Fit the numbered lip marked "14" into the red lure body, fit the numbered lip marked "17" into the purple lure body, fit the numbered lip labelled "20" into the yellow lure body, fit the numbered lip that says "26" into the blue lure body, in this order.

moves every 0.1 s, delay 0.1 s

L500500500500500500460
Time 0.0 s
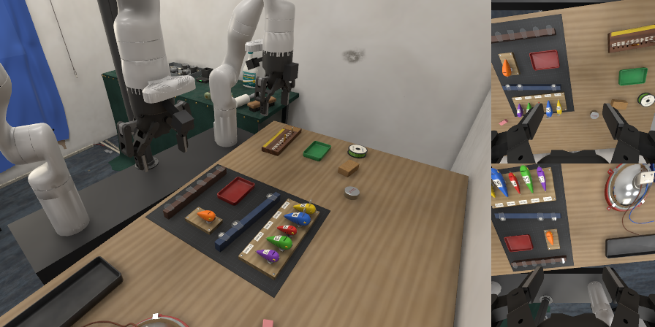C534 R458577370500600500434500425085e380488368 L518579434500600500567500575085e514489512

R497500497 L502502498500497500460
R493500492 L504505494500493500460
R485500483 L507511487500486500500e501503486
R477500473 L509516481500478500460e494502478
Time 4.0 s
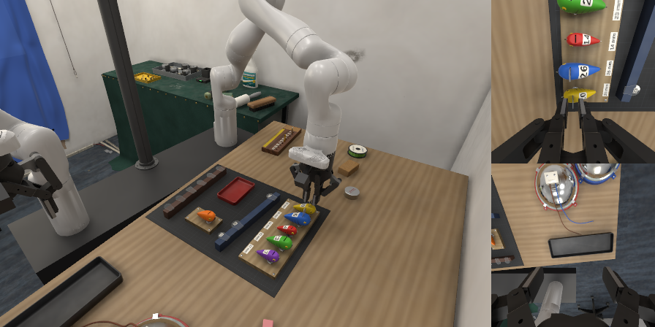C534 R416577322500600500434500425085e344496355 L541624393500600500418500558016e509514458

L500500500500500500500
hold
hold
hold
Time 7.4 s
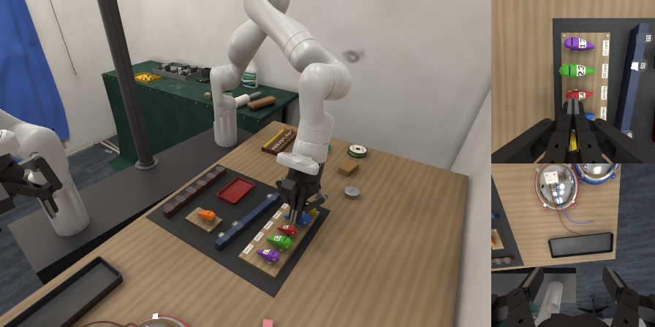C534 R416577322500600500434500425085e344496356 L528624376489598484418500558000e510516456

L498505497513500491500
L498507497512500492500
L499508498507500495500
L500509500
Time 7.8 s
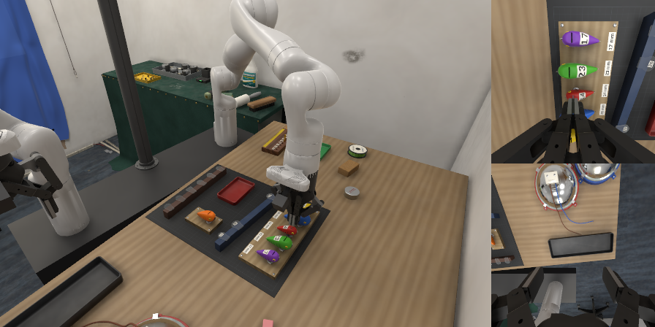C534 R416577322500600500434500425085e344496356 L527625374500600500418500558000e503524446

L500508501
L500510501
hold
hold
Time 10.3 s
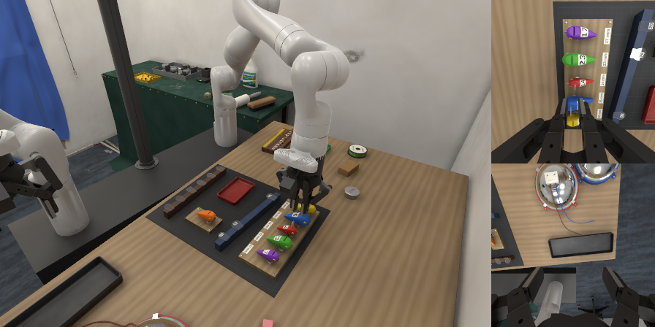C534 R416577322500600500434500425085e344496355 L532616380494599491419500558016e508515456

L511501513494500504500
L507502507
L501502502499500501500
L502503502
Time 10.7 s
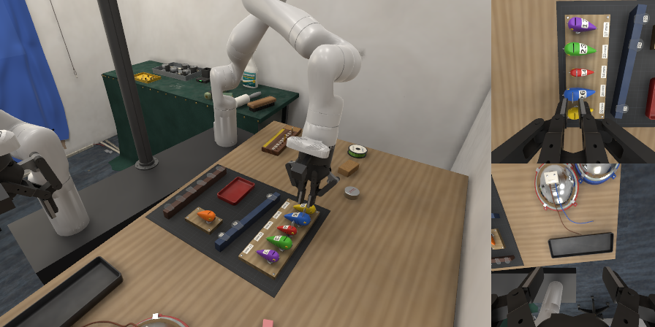C534 R416577322500600500434500425085e344496355 L535617383490598486418500558016e512511462

hold
L499501499
hold
hold
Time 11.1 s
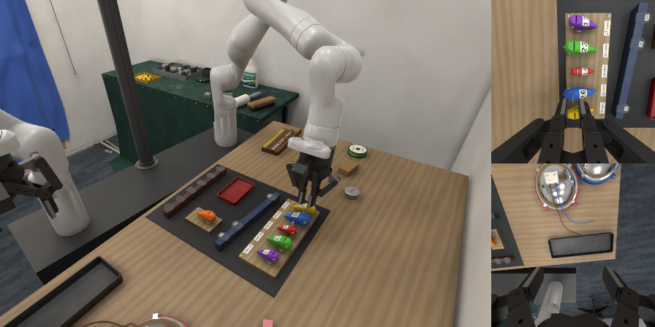C534 R416577322500600500434500425085e344496355 L536618384490598485418500558016e512512462

hold
L500503500501500500500
L500507500
L499510500
L500509500
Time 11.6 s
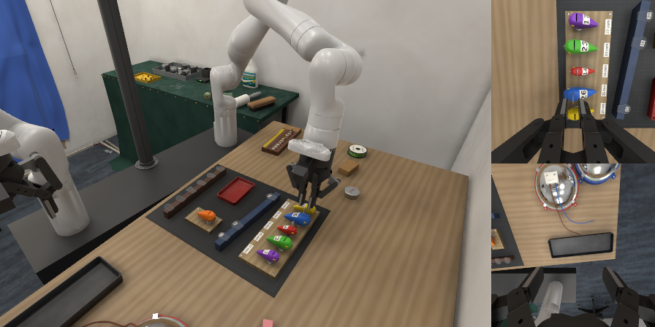C534 R416577322500600500434500425085e344496356 L536620384490599486418500558016e512513461

L500507500
L500505500
L500503500
hold
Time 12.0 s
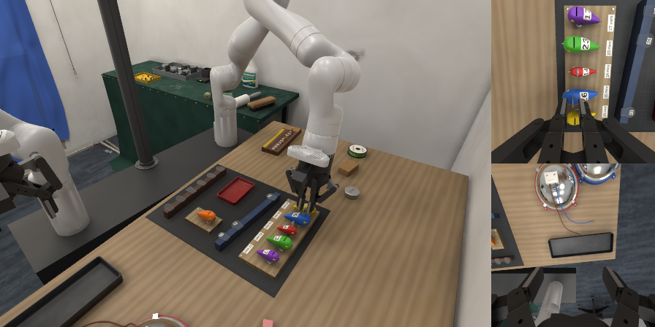C534 R416577322500600500434500425085e344496356 L536622383490599486418500558016e513513460

hold
L500501500500500500484
hold
hold
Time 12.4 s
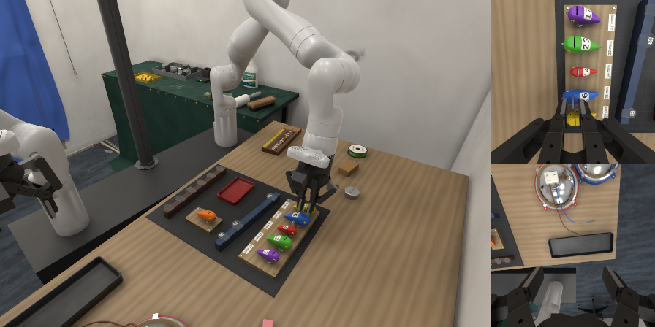C534 R416577322500600500434500425085e344496355 L536623383490599486418500558016e513513460

hold
hold
hold
hold
hold
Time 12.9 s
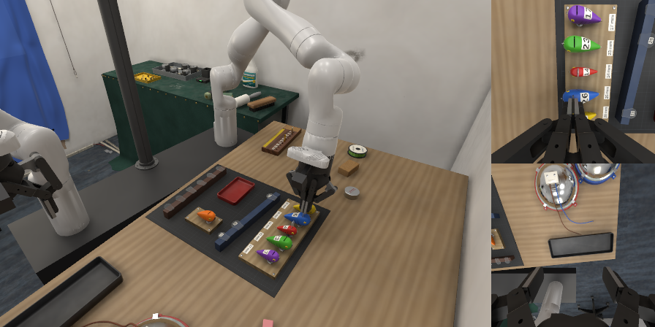C534 R416577322500600500434500425085e344496355 L536623383490599486418500558000e513513460

L500496500
L500491500
L499484500
L497480496499500500500
L487485483497500502500
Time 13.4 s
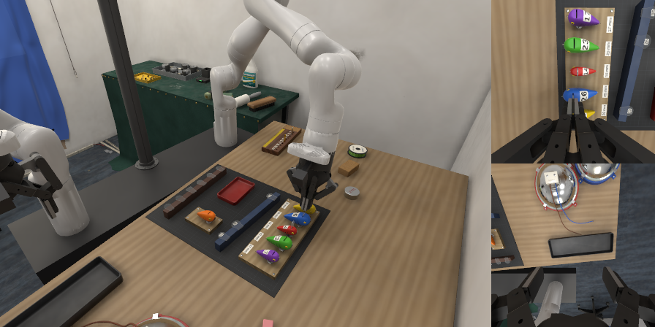C534 R416577322500600500434500425085e344496355 L535618383490598486418500558000e512512461

L476493469494500505500
L470499461492500506500
L470500460490500506500
L470500461490500507500
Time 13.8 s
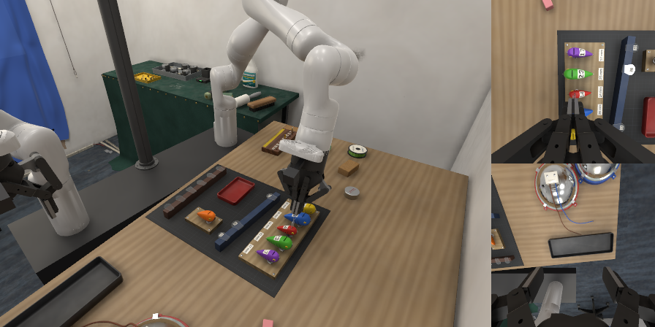C534 R416577322500600500434500425085e344496355 L525615370483596477418500558000e511515458

L472503464491500506500
L483510476494500504500
L492516490
L500514498
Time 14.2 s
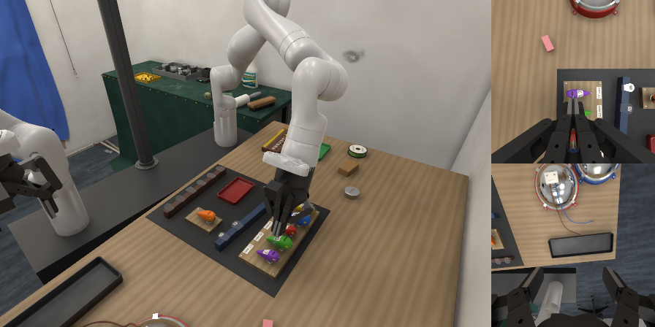C534 R416577322500600500434500425085e344496356 L515618357476592468419500558000e512519454

L501508500
L501504500
L500503500
hold
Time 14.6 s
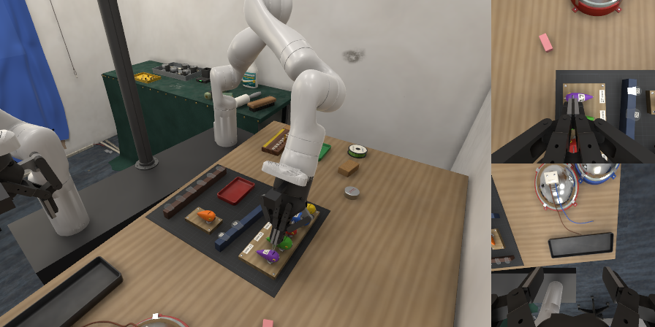C534 R416577322500600500434500425085e344496356 L515621357476591467418500558000e513520453

hold
L500500500
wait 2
L500502500
L501503500499500500500
L500505500
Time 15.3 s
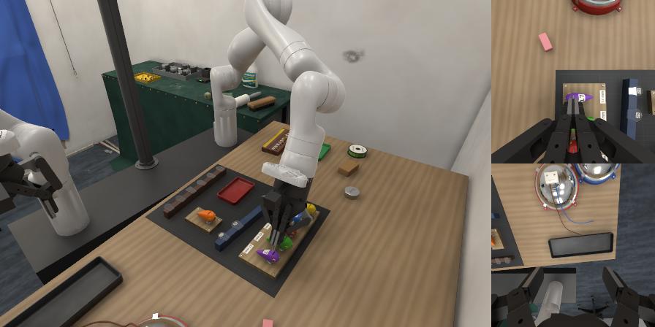C534 R416577322500600500434500425085e344496355 L515622357476591467418500558000e513520453

L500505500
L500504500501500499500
L501503501503500498500
L499503499507500495500
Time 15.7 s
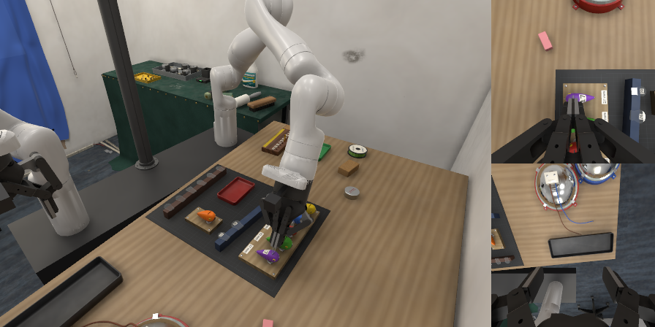C534 R416577322500600500434500425085e344496355 L515624357477592467418500558000e513521453

L498502497511500492500
L498504497512500491500
L498506497511500492500
L499508498507499495500
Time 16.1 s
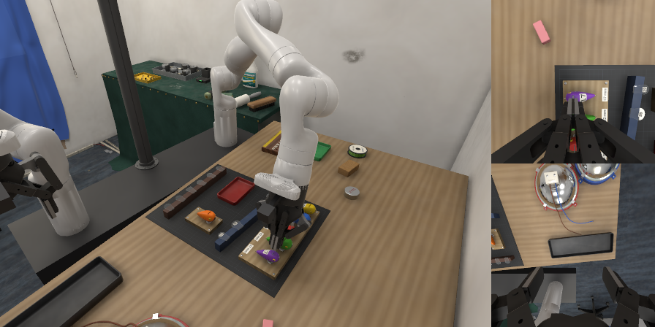C534 R416577322500600500434500425085e344496356 L514624356487598482419500558000e503529443

L500509500
L500508500500500500500
L500509500
hold
